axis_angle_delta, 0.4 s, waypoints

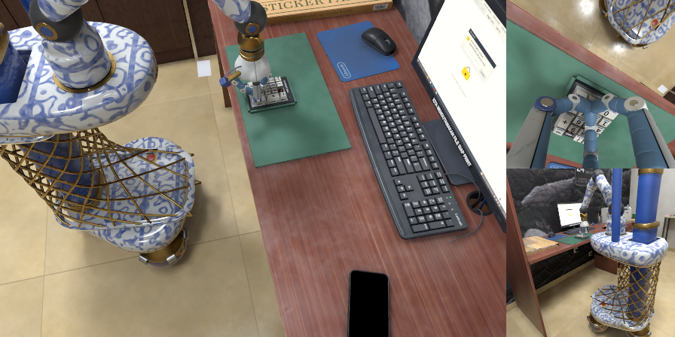R 490 -43 784, -1 0 -100, -16 99 0, 0, tips 0 -6 131, 5 4 131, -6 3 131. Base. Camera 484 -822 1672, -1 52 -85, 100 -5 -4

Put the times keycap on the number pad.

position: -1.2 -0.7 3.7; rotation: 0.00 -0.04 -1.00 0.5; gripper: 2.4; thumb: 0.0 -1.4 0.3; index: 1.2 0.6 0.2; middle: -1.1 0.7 0.2
base: 0.0 0.0 0.0
